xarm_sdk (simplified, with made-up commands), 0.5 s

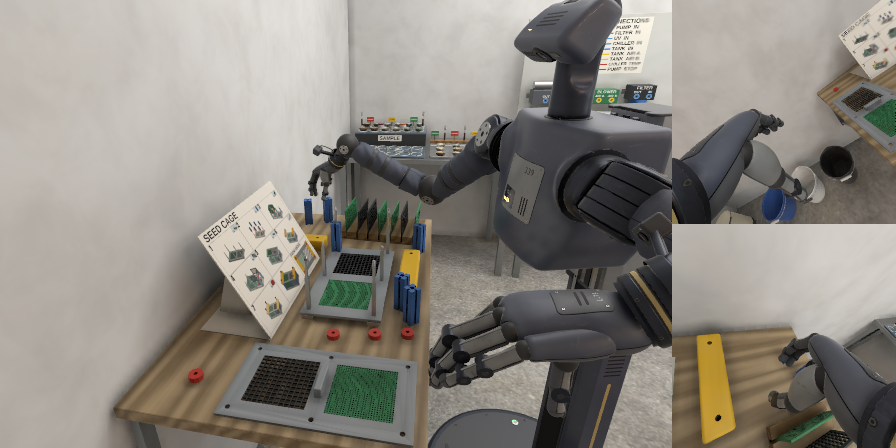R 530 -621 163, 18 11 -98, 52 -85 1, 48, tips 15 15 124, 24 78 125, 6 78 125, -10 40 66, -21 39 60. L 360 470 342, 29 -9 -95, -91 27 -30, 96, tips 15 12 123, 21 -106 124, 4 -106 125, -13 -107 122, -28 -104 102. Base. Camera 522 769 647, -3 -92 -40, -100 5 -3
right.set_servo_cartesian([530.0, -621.5, 163.0, 179.7, -12.1, 31.6])
right.set_gripper_position(427)
right.move_thumb(14.6, 15.2, 124.4)
right.move_index(23.6, 78.5, 125.1)
right.move_middle(6.2, 78.4, 125.4)
right.move_ring(-9.7, 40.3, 65.8)
right.move_little(-21.2, 38.8, 59.6)
left.set_servo_cartesian([359.7, 470.3, 341.8, -162.3, -0.2, -106.8])
left.set_gripper_position(850)
left.move_thumb(15.0, 12.0, 123.1)
left.move_index(21.1, -105.7, 124.2)
left.move_middle(4.0, -106.2, 125.3)
left.move_ring(-12.6, -106.9, 121.6)
left.move_little(-28.2, -104.4, 102.2)
base.move(0.0, 0.0, 0.0)

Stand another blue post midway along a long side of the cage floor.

right.set_servo_cartesian([553.5, -693.3, 148.3, 179.9, -17.3, 11.6])
right.set_gripper_position(428)
right.move_thumb(14.7, 14.5, 124.4)
right.move_index(23.6, 78.3, 125.5)
right.move_ring(-9.8, 40.0, 65.0)
right.move_little(-20.7, 39.3, 59.7)
left.set_servo_cartesian([359.8, 470.1, 341.6, -162.3, -0.2, -106.8])
